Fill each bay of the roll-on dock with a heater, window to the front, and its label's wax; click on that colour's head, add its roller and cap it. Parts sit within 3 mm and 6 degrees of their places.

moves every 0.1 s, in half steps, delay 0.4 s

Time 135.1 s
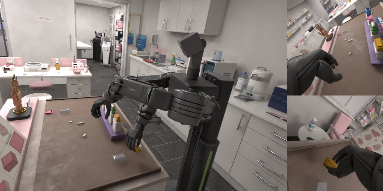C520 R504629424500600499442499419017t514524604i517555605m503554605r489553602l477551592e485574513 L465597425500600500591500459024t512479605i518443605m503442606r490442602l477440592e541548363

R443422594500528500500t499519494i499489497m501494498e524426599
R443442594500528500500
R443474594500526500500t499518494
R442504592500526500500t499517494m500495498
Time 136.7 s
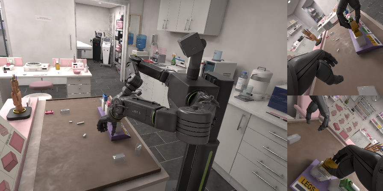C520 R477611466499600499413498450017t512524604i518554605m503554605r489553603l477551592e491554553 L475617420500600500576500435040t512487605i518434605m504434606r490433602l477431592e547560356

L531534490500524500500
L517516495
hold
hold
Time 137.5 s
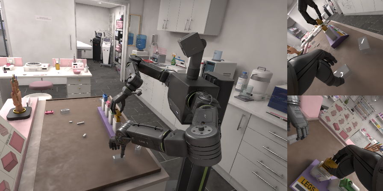C520 R477611466498600499413498450017t512524604i518554605m503554605r489553603l477551592e491554553 L488637415500600500547500412047t512491605i518431605m504431605r490431602l477429592e555571351

R500510502
R500512500e498500500
R502512500
R502514500
R502514500
R502514502
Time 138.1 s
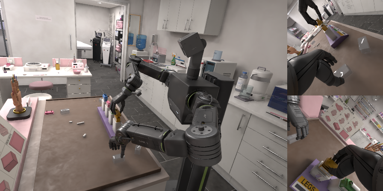C520 R477612466499600499413499450017t512524604i518554605m503554605r489553603l477551592e491555553 L488637415500600500547500412047t512491605i518431605m504431605r490431602l477429592e554571351

R502514502
R502514502
R502520502t501521493i499488496r501496498
R502524502
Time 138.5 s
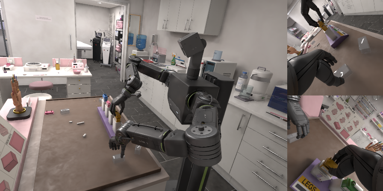C520 R477614466499600499413499450017t512524604i518554605m503554605r489553603l477551592e490555553 L488637415500600500547500412047t512491605i518431605m504431605r490431602l477429592e554571351

R502528502t502522492r501497499
R502530502500500498500
R501526504
R501520504
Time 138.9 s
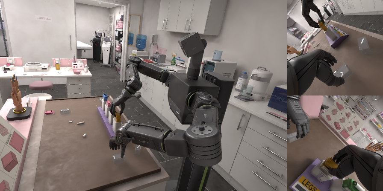C520 R477615466498600499413498450017t512524604i517554605m503554604r489553602l477551592e490556552 L489637415500600500547500412047t512491605i518431605m504431605r490431602l477429592e554571351

R501516504
R502510502
R503506505
R504504503
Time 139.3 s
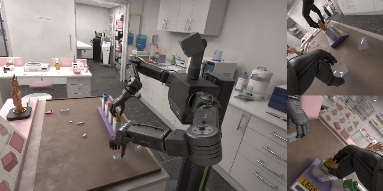C520 R477616466498600498413497450017t512523604i517554605m503554603r490553602l477551592e490557553 L489637415500600500547500412047t512491605i518431605m504431605r490431602l477429592e554571352

R504504503
hold
hold
R502502502t501512497i500494499m500497500r500498500 L502510502
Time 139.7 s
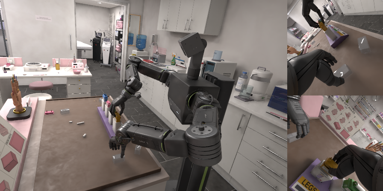C520 R477615466499600499413498450017t513524604i517554605m503554604r490553602l477551592e490556553 L488637415500600500547500412047t512491605i518431605m504431605r490431602l477429592e554571351

R502500502t500501500i500499500m500499500r500499500 L500522502500502498500
Rt500499500i500501500m500501500r500501500l500501500 L500536502
Rt500499500i500501500m500502500r500502500l500502500 L500540502t500497500i500503500m500502500r500503500l500501500
Rt500499500i500502500m500503500r500503500l500503500 L502534502t500491500i500508500m500508500r500508500l500507500
R504496503t500498500i500503500m500503500r500503500l500504500 L502524502498500502500t500488500i500512500m500512500r500512500l500511500
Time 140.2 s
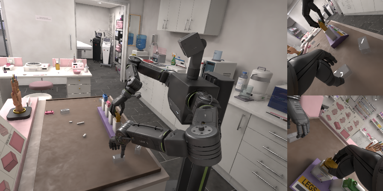C520 R477615466499600499413498450018t513523604i517555605m503554604r490553603l477551592e490556553 L489638415500600500547500412047t512491605i518431605m504431605r490431602l477429592e554572352

R504474503t500493500i500507500m500506500r500509500l500509500 Lt500488500i500512500m500512500r500512500l500510500
R501450504m500506501l500512500e511468506 Lt500498500i500501500m499500500r500506500
R499426514t500496500 L502500502500500500500t501493498i500503499m500500499r500504500l500504500
R496418530l500505499 Lt501485496i499506498m500501499r500502499
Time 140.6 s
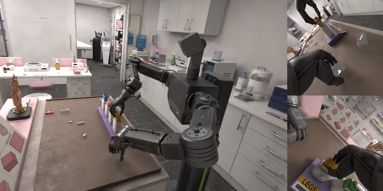C520 R477615466499600499413499450022t513521604i517556605m503556604r490555603l477553592e490556553 L488644415501600501546500411041t512488605i518434605m504433605r490433602l477431592e552574352

R491436563 Lt502482495i499509498m500504499r500503499
R483462599i501500500 Lr500504499
R478486624m500501500 Lt501484495i500511497m500505499l500502500
R476496634e576532616 L501496504
